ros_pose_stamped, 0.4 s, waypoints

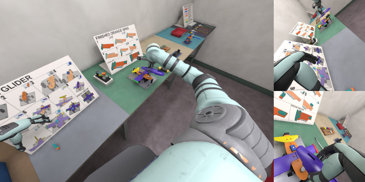R 525 -466 930, -3 2 -100, 60 -80 -3, 40, tips 13 13 104, 18 65 105, 3 66 105. L 400 190 967, 0 0 -100, -64 77 0, 81, tips 13 14 101, 18 -93 102, 3 -94 103. Base. Head -34 46. Camera 113 -45 1382, 50 -39 -78, -55 -83 6
right_pose: {position: {x: 0.5251, y: -0.4664, z: 0.9301}, orientation: {x: -0.948, y: -0.317, z: 0.011, w: 0.012}}
right_gripper: {position: 0.0401}
right_thumb: {thumb_x: 0.0126, thumb_y: 0.0130, thumb_z: 0.1045}
right_index: {index_x: 0.0181, index_y: 0.0652, index_z: 0.1051}
right_middle: {middle_x: 0.0029, middle_y: 0.0663, middle_z: 0.1050}
left_pose: {position: {x: 0.3999, y: 0.1904, z: 0.9673}, orientation: {x: 0.339, y: -0.941, z: 0.000, w: 0.001}}
left_gripper: {position: 0.0806}
left_thumb: {thumb_x: 0.0126, thumb_y: 0.0144, thumb_z: 0.1011}
left_index: {index_x: 0.0177, index_y: -0.0933, index_z: 0.1022}
left_middle: {middle_x: 0.0034, middle_y: -0.0938, middle_z: 0.1033}
base: {forward: 0.0000, left: 0.0000, turn_left: 0.000}
head: {pan: -0.589, tilt: 0.803}

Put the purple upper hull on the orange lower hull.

right_pose: {position: {x: 0.5806, y: -0.4552, z: 0.9201}, orientation: {x: -0.978, y: -0.206, z: 0.027, w: 0.009}}
right_gripper: {position: 0.0256}
right_thumb: {thumb_x: 0.0136, thumb_y: 0.0251, thumb_z: 0.1025}
right_index: {index_x: 0.0171, index_y: 0.0596, index_z: 0.1045}
right_middle: {middle_x: 0.0041, middle_y: 0.0623, middle_z: 0.1041}
left_pose: {position: {x: 0.4008, y: 0.1899, z: 0.9667}, orientation: {x: 0.339, y: -0.941, z: 0.000, w: 0.001}}
left_thumb: {thumb_x: 0.0122, thumb_y: 0.0153, thumb_z: 0.1014}
left_index: {index_x: 0.0176, index_y: -0.0935, index_z: 0.1016}
left_middle: {middle_x: 0.0035, middle_y: -0.0937, middle_z: 0.1035}
base: {forward: -0.0001, left: 0.0001, turn_left: 0.000}
